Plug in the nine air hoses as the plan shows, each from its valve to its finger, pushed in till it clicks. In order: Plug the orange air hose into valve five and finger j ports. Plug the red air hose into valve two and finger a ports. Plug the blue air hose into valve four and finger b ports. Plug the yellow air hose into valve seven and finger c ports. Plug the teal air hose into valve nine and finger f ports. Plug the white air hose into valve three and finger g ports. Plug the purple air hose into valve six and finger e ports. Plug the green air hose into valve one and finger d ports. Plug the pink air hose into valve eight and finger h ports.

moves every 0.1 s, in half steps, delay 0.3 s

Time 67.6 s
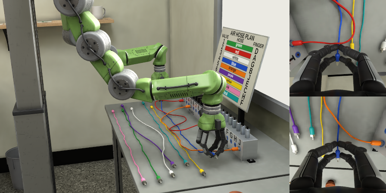C516 R555643561501600500593499536000t518493645i518506644m482511646r482489646e478583572 L516643733501600501400501494000t518507645i518494644m482488646r482511646e449575693

R496458585501452502500 L520482472500546500500
R493472585498452501500 L520488472498546501500
R493486585500454500500 L520492472498544501500
R494494584501454502500 L520496469499544498500
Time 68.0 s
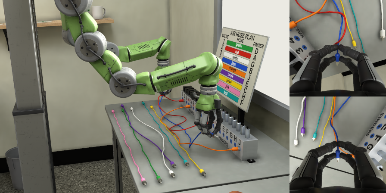C516 R555631578501600500576499565000t518493645i518506644m482511646r482489646e478582577 L520636728501600501404500527000t518507645i518494644m482488646r482511646e451573691

R496502583501454502500 L520500469499544498500
R496506583502456499500 L521502471500546500500
R493522582502454499500 L520508472500546500500
R493538582500454500500t500518490 L520514472499546498500
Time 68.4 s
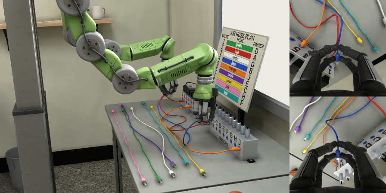C516 R554627596500600499549500587000t518493645i518506644m482511646r482489646e479581584 L525635722500600500418500557000t518507645i518494644m482488646r482511646e454571690

R495548581501454502500 L520520472499544498500
R497552577502454499500 L522524473500546500500
R502548567502458499500 L521528478500544500500
R505542553502462499500 L520528484501538497500
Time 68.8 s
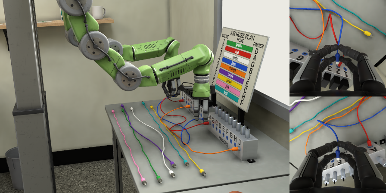C516 R553632614500600499517501598000t518493645i518506644m482511646r482489646e480580590 L530637716500600499442501582000t518507645i518494644m482488646r482511646e457570689

R508534533503470498500 L518528490501528497500
R509528516503484498500 L514526495502516499500r500469482
R509518506502494499500 L509516499500506500500
R506508501 L504508499
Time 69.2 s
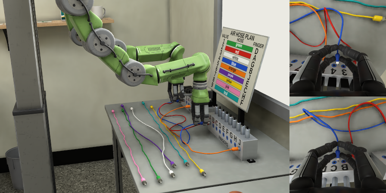C516 R554642628499600499486501599000t518493645i518506644m482511646r482489646e484577597 L535643711500600499470501595000t519507645i518494644m482488646r482511646e462569688

hold
L499498498501500497500
hold
hold
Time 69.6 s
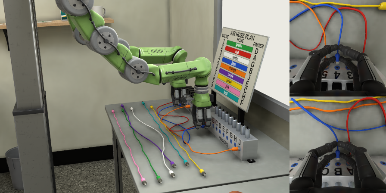C516 R556647631500600500478500598000t518493645i518506644m482511646r482489646e486575599 L537647711500600499478501597000t518507645i518494644m482488646r482511646e465569688

hold
hold
R502498499 L500498500
R502498499 L500498500
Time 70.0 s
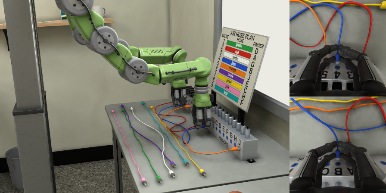C516 R556647631500600500478500598000t518493645i518506644m482511646r482489646e486576599 L538647711501600499478501597000t518507645i518494644m482488646r482511646e464569688

R502498499 L503498501
R504500499 L503498501
R507498500 L506498501
R507498500 L506498501
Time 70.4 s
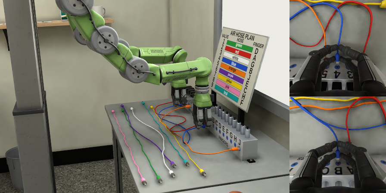C516 R556647631500600500478500598000t518493645i518506644m482511646r482489646e486575599 L538647711501600499478501597000t518507645i518494644m482488646r482511646e465569688

R506498501 L506498501
R506498501 L507496500
R508496502 L507498500
R510496500 L508498502
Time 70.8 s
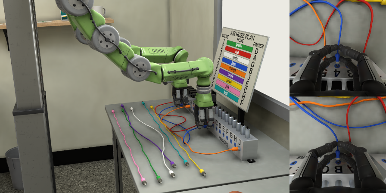C516 R558647631500600500478500598000t518493645i518506644m482511646r482489646e488574599 L540647712501600499478501597000t518507645i518494644m482488646r482511646e467568689

R511496502 L511496502
R514498503 L514496503
R518498502 L517496503
R517498500 L517496503
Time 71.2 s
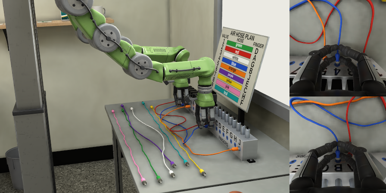C516 R559647632499600500478500598000t518493645i518506644m482511646r482489646e490572600 L541647712500600499478501597000t518507645i518494644m482488646r482511646e469567690

R519494504 L518494505
R522494504 L521494505
R525494505 L525494505
R529494504 L529494507
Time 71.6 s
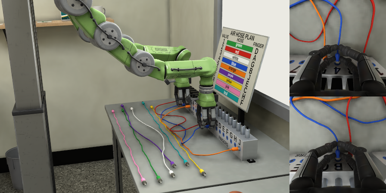C516 R561647632499600500478500598000t518493645i518506644m482511646r482489646e493570601 L542647712500600499478501597000t518507645i518495644m482488646r482511646e471565690

R524496503
L521492505
R519494504 L518494505
R516494501 L514494503
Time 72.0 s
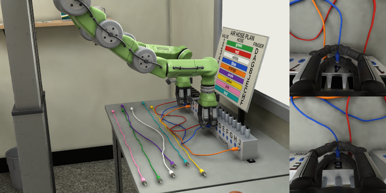C516 R562647632498600500478500598000t518493645i518506644m482511646r482489646e495567602 L544647712499600499477501597000t518507645i518495644m482488646r482511646e474563691

R512496499 L509494503
R507496500 L506496501
R507496500 L506496501
R507496500 L506496501t500482490
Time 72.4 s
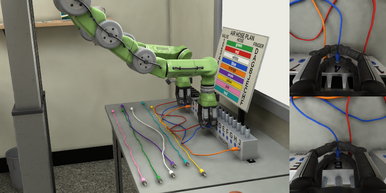C516 R562647632499600500478500598000t518493645i518506644m482511646r482489646e495568602 L543647712500600499477501597000t518507645i518495644m482489646r482511646e474563691

hold
hold
R504496499t500517490i500476485 L503496501t500483491m500531483r500470483
R503496498t500510494i500484491m500478489r500521489 L502496499t500490494i500515491m500522489r500479489
R502494499t500498499i500500499m500495497r500505497 L500494500t500502499i500499499m500506497r500495497
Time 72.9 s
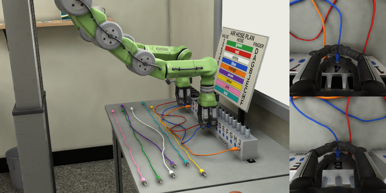C516 R562647632499600500478500598000t518493645i518506644m482511646r482489646e494569601 L543647712500600499478501597000t518507645i518495644m482488646r482511646e472564691

R501492497t500490502i500511503m500505501r500495501 L499492498t500509501i500489502m500495500r500505500
R499486498t500490502i500513503m500506501r500494501 L497486499t500510503i500487503m500494501r500507501
R496480498t500491502i500513502m500506500r500493501 L494478499t500509503i500487503m500494501
R487472495500502500500t500497501i500506501m500504500r500496501 L486472497501498502500t500504501i500494501m500496501
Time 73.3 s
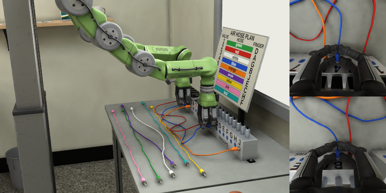C516 R562647632499600500478500598000t518492645i518506644m482512646r482488646e493570601 L543647712500600499478501597000t518508644i518494644m482488646r482512646e471565690

R482468488500506500500i500501500m500501500r500499500 L482468498501494502500t500501500i500499500m500499500r500501500
R482474474500520500500t500501500 L476474500500482500500
R481486455500532500500 L469486504500468500500t500499500
R481494433500542500500 L463494513500458500500
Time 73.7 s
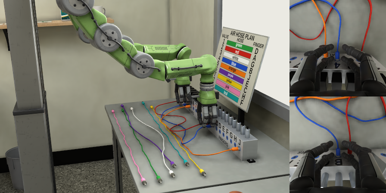C516 R561643632500600500479500598021t518482647i518519647m482518646r482482647e491572600 L543643712500600500477500597021t518518647i518481647m482482647r482518647e469566690

R480498414500548500500 L459498518498452501500
R481500404498550501500 L454498522498450501500
R480500397498550501500 L453498523501450502500
R479498395498550501500e487512477 L453500523501452502500e470504501
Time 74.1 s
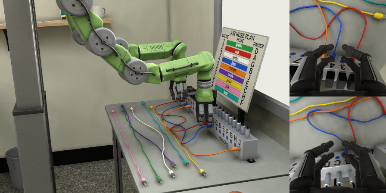C516 R558640623501600500500500600020t518482647i518518647m482518647r482482647e485577595 L537640714501600500458500591019t518518647i518482646m482482647r482518647e463568689

R479500395500550500500e476518461 L453500523501450502500
R480500397500548500500 L453498523500450500500
R479502395498550501500 L451500524498452501500
R481498394498550501500 L452498526498452501500
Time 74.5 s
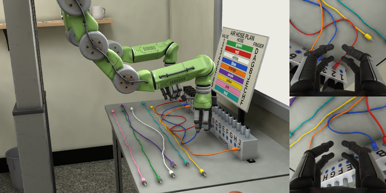C516 R554639602500600500536500593020t518482647i518518647m482518647r482482647e478582585 L527640719500600500428500569019t518517647i518482646m482482647r482518647e455572689

R481500394498550501500 L452500526501450502500
R479502395498550501500 L453502523501450502500
R482506399497550499500 L454508522501452502500
R482516406499548498500 L457516522500450500500
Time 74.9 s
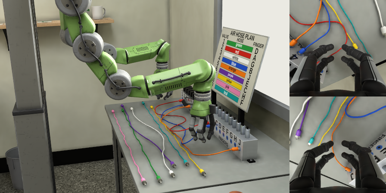C516 R550640580500600500567500574020t518482647i518518647m482518647r482482647e473585578 L517639724500600499408501539019t518517647i518482646m482482647r482518647e448574689

R485524418500548500500 L462526519500452500500
R487532439498542501500 L471534515500460500500
R491532458497532499500 L481534511501468502500
R495526479497518499500 L487526506501480502500
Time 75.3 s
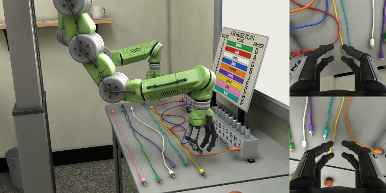C516 R546642558501600500589499545020t518482647i518518647m482518647r482482647e470586572 L508641729500600500400500502019t518517647i518482646m482482647r482518647e442577689

R497516492 L494516502
hold
hold
hold
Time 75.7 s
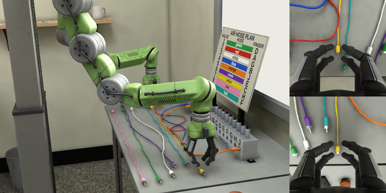C516 R544648548500600500598500522020t518482647i518518647m482518647r482482647e470586569 L503648731499600500402499478019t518517647i518482646m482482647r482518647e440580689

hold
R498500501502500499500e502512499 L499504498499502498500e500512500
R498502501 L499510496
R498504501 L498518497500502500500
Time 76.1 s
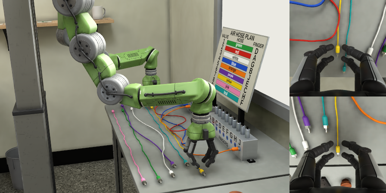C516 R544649548500600499598500522020t518482647i518518647m482518647r482482647e470586569 L503649731499600500402499478019t518517647i518482646m482482647r482518647e439580688

R499504503 L499522498500502500500
R497508502 L499522498
R498506501 L500514500
R499506498 L498506501
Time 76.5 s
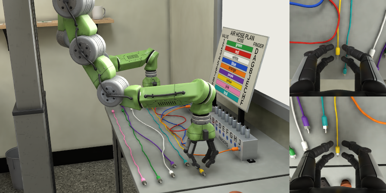C516 R544650549500600500598500522020t518482647i518518647m482518647r482482647e470588569 L503652731500600500402500479019t518517647i518482646m482482647r482518647e439582688

R499506498 L497502499
R497506499 L498500497
R498506501 L498500494
R498508501 L500500490
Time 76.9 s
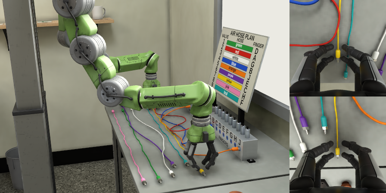C516 R544652549500600500598500522020t518482647i518518647m482518647r482482647e470588569 L503655731500600499402500480019t518517647i518482646m482482647r482518647e440582689

R497508499 L501498487
R497508499 L500498490
R497510499 L500498493
R500510500 L499502496
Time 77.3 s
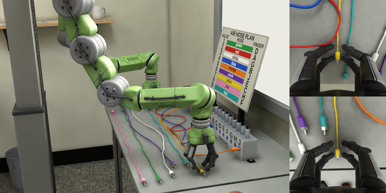C516 R544653549500600500598500522020t518482647i518518647m482518647r482482647e470588569 L504655729500600499402500480019t518517647i518482646m482482647r482518647e439583688

R498508501 L499504498
R497508499 L497506499
L497508499
hold
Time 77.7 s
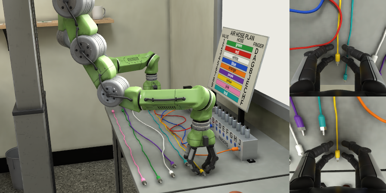C516 R545655549500600500598500522019t518482647i518517646m482517647r482482646e470588569 L504655728500600500402500480019t518517647i518482646m482482647r482518647e439583687

Rt500502500i500498500m500497500r500502500 Lt500497500i500502500m500502500r500498500
R497508502501500502500t500504500i500495500m500495500r500504500 Lt500495500i500505500m500505500r500496500
hold
R496508501t500504500i500495500m500495500r500504500 Lt500495500i500505500r500496500
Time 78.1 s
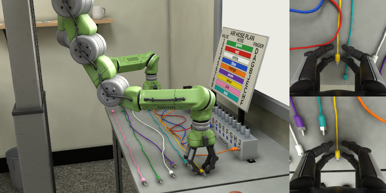C516 R545655549501600500598499522019t518483646i518517646m482518646r482483646e470588569 L504655728500600500402500480019t519517647i518482646m482482646r482518646e439583687

Rt500504500i500496500m500496500r500504500 Li500504500m500504500r500496500
Rt500501500i500499500m500499500r500501500 Lt500499500i500501500m500501500r500499500
Rt500507497i500489496m500489496r500511496 Lt500491496i500513495m500513495r500487495
Rt500514493i500479489m500477489r500522489 Lt500483492i500523488m500525488r500475488
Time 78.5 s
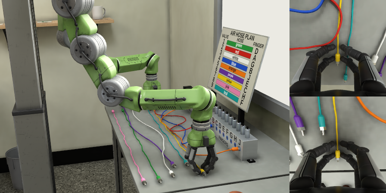C516 R545655549500600500598500522010t518487646i518512646m482513646r482486646e470588569 L504655728500600500402500480009t519512647i518487646m482486646r482514646e439583687

R496508501t500519489i500472483m500469483r500530483 Lt500479489i500529483m500531483r500469483
Rt500518491i500475485m500469483r500530484 Lt500483490i500525485m500529484r500471484
Rt500517491 L496506498t500484492i500523487m500527486r500473486
Lt500486492i500521488m500525487r500475487
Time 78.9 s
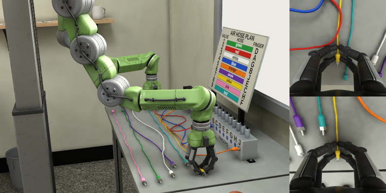C516 R545655549500600500598500522000t518492644i518506644m482511645r482488645e470588569 L504655728500600500402500480000t519507645i518493645m482489645r482512645e439583687

Lt500487493i500520489m500524488r500476488
Li500519490m500523489r500477489
Lt500488494i500518491r500478490
Lm500522490
Li500517491
Lt500489494m500521490r500479490
Lt500489495i500516492m500521491r500480491
Lm500520491
Lt500490495
Lt500489495
R496498501 L496500498t500483490i500525485m500529484r500471485
R496490501 L496490498t500482490i500526484m500530483r500470484
R497468507500496500500 L501468497500506500500m500531483r500469483
R499446513500488500500r500530483 L504446492500514500500i500526484
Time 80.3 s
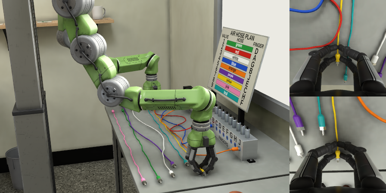C516 R545655549500600500598500522000t518494644i518504644m482511645r482488645e470588569 L504655728500600500402500480000t519507645i518493645m482489645r482512645e439583687

R502436528500474500500 L512438482500524500500
R503434544500464500500 L521438474500536500500
R506436562501456502500 L528448464498542501500
R510438575501454502500 L536460456498546501500
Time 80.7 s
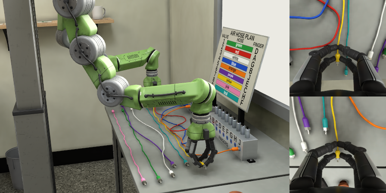C516 R545648551500600500596500528000t518494644i518504644m482511645r482488645e469588569 L505648726500600500401500487000t519506645i518494645m482489646r482511646e439582687

R512444581501454502500 L539472451500546500500
R510448583501454502500 L541478450500544500500
R510460583501454502500 L541482450497544499500
R510474583500454500500 L538488450497546499500
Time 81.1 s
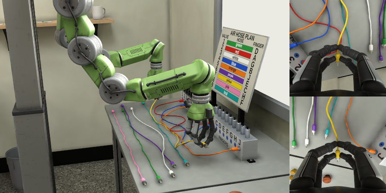C516 R547634564500600500582500557000t518494644i518504643m482511645r482488645e471587573 L512638718500600500402500518000t519506645i518494645m482489646r482511646e441579685

R510488583500454500500 L537494451500546500500
R509496584503454501500 L537498451500544500500
R510502583503454501500 L540500448499544498500
R509510581502454499500 L540504448499544498500
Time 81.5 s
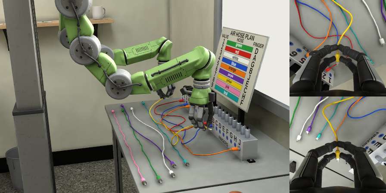C516 R549627582500600500559500581000t518494644i518504643m482511645r482488645e474584578 L521635708500600500413500549000t519506645i518494645m482489646r482511646e447576684

R509524581500454500500 L539508451499546498500
R509540581502454499500 L538514452500546500500
R510550578502456499500 L538520452499544498500
R510552575502456499500 L537524455499544498500
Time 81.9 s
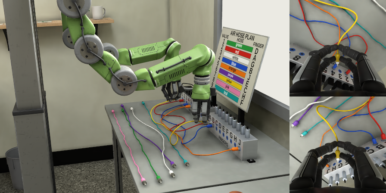C516 R552629600499600500528500596000t519494644i518504644m482511645r482488645e477583584 L529635697499600500434500575000t519506645i518494645m482489646r482511646e453574681

R512546564502458499500 L534528462499542498500
R514540549502462499500 L531530474501538497500
R513532530503472498500 L523528484499526498500
R513526515502486496500i500477486 L515524494499512498500
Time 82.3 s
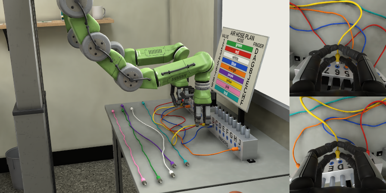C516 R554640616498600500495500600000t519494644i518504644m482511645r482488645e481581591 L538640687499600500462500593000t519506645i518494645m482489646r482511646e461572679

R508516504501496497500 L509514499501504497500
R504506499 L503506501
L501500502
R499498498 L498500501
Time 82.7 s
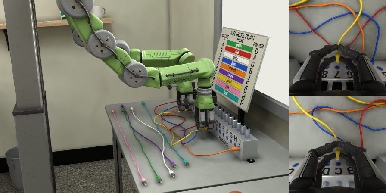C516 R558646622499600500478500598000t519494644i518504643m482511645r482488645e485578595 L543647684499600500478500597000t519506645i518494645m482489646r482511646e467571678

hold
hold
hold
hold
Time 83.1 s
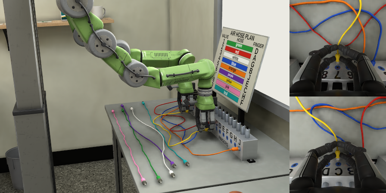C516 R558647622500600500478500598000t519494644i518504643m482511645r482488645e486578595 L544647685500600500478500598000t519506645i518494645m482489646r482511646e468571678

hold
L500498500
R498498501 L503498501
R501498502 L506498501
R504498502 L506498501
R504498502 L506496501
R504498502 L506498501
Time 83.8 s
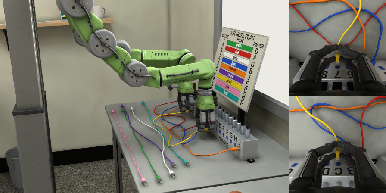C516 R558647622500600500478500598000t519494644i518504643m482511645r482488645e486578595 L544647685500600500478500598000t519506645i518494645m482489646r482511646e468570678

R506498501 L506498501
R506498501 L506498501
R506498501 L507496503
R506498501 L509496503
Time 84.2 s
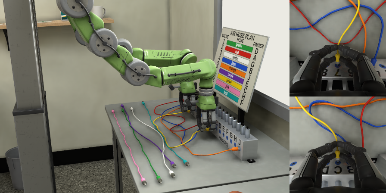C516 R560647623500600500478500598000t519494644i518504643m482511645r482488645e487577595 L546647685500600500478500598000t519506645i518494645m482489646r482511646e470569678

R508498502 L511496502
R512498504 L512496504
R514496503 L515494504
R517496503 L515496504t500482490
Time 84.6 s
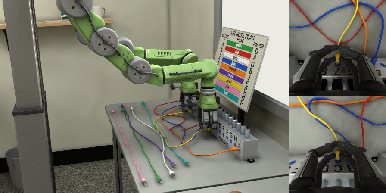C516 R561647623499600500478500598000t519494644i518504643m482511645r482488645e489576596 L547647685499600500478500597000t519506645i518494645m482489646r482512646e472568678

R517496503 L518494505
R519494504 L521494505
R522494504 L523494506
R525494505 L526494506
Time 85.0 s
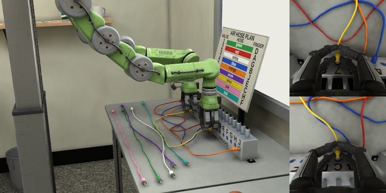C516 R562647624499600500478500598000t519494644i518504643m482511645r482488645e492573597 L548647686499600500478500597000t519506645i518494645m482489646r482512646e474567679

R528494505 L527494508
R525494505 L523494506
hold
R519494504 L521494505
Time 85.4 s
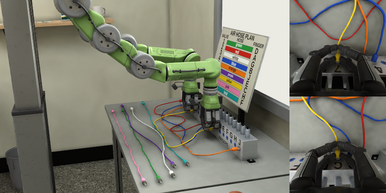C516 R564647624498600500478500598000t519494644i518504643m482511646r482488645e494571597 L550647686499600500478500597000t519506645i518494645m482489646r482512646e477565679

R514494503 L515494504
R509496503 L511494502
R506496501 L507496503
L506496501
